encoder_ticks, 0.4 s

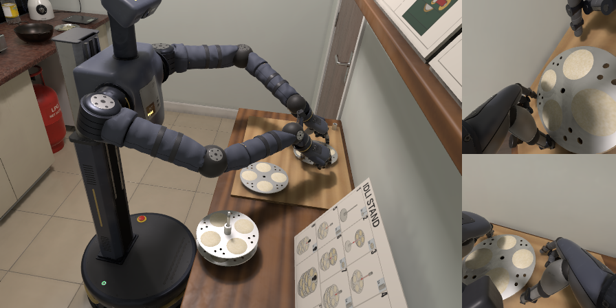R joints 69 -3 -70 51 -137 50 -116, 702 134 848, 1 45 -89, 100 0 1, 64, tips 19 -9 124, 15 98 126, 6 44 74, -10 40 66, -21 38 55. L joints 89 36 -108 74 49 -61 52, 697 306 831, -1 37 -93, -100 -5 -1, 63, tips 15 6 124, 15 -100 125, 6 -44 74, -10 -40 66, -21 -38 55. Torso joints 626. Base. Camera 573 -967 1617, -14 80 -58, 98 21 5
2831,2015,1255,2623,492,2614,731,64,19,-9,124,15,98,126,6,44,74,-10,40,66,-21,38,55,3058,2460,816,2891,2604,1359,2644,63,15,6,124,15,-100,125,6,-44,74,-10,-40,66,-21,-38,55,626,0,0,2048

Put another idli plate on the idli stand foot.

2831,2016,1255,2623,492,2614,731,65,19,-8,124,15,98,126,6,44,74,-10,40,66,-21,38,55,3057,2527,854,2897,2686,1441,2592,62,15,5,124,15,-99,125,6,-44,74,-10,-40,66,-21,-38,55,626,0,0,2048
